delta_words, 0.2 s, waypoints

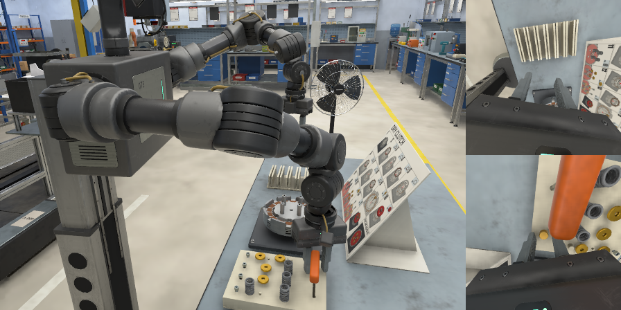R 180 531 646, 0 100 0, -99 0 -14, 30. L 202 353 1128, 0 100 0, 83 0 -56, 46. Base. Camera 575, -1 36 93, 100 2 0

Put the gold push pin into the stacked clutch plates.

R right 0 close 27 L right 0 B500500500
